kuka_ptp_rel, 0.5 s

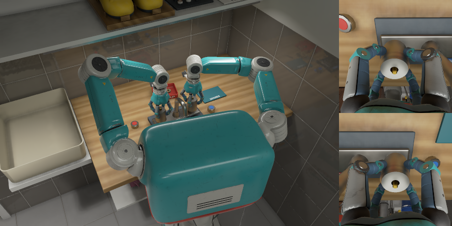R joints 90 41 -69 101 -86 94 22, 438 -94 914, 0 -1 -100, -54 -84 1, 45, tips 0 -29 123, 29 0 123, 0 30 123, -30 0 123. L joints 122 40 -107 107 -61 61 44, 401 71 915, -1 -1 -100, 84 -54 0, 46, tips 0 28 123, 30 0 123, 0 -31 123, -29 0 123. Torso joints 352. Base. Camera -542 255 1857, 69 -17 -70, -24 -97 0

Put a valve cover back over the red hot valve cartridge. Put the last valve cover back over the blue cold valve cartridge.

R: PTP_REL {A1 -0.92, A2 -0.23, A3 -0.66, A4 0.08, A5 -1.04, A6 -0.82, A7 -0.06}
R: GRIP(30.5)
R: SET_thumb({thumb_x 0.0, thumb_y -8.3, thumb_z 3.2})
R: SET_index({index_x 12.8, index_y 0.0, index_z 5.5})
R: SET_middle({middle_x 0.0, middle_y 12.8, middle_z 4.8})
R: SET_ring({ring_x -12.2, ring_y 0.0, ring_z 4.6})
L: PTP_REL {A1 -0.86, A2 -0.69, A3 -0.80, A4 0.20, A5 -1.14, A6 -1.33, A7 0.60}
L: GRIP(30.9)
L: SET_thumb({thumb_x 0.0, thumb_y 8.9, thumb_z 3.2})
L: SET_index({index_x 11.9, index_y 1.5, index_z 4.5})
L: SET_middle({middle_x 0.0, middle_y -12.1, middle_z 4.0})
L: SET_ring({ring_x -12.0, ring_y 1.5, ring_z 4.5})
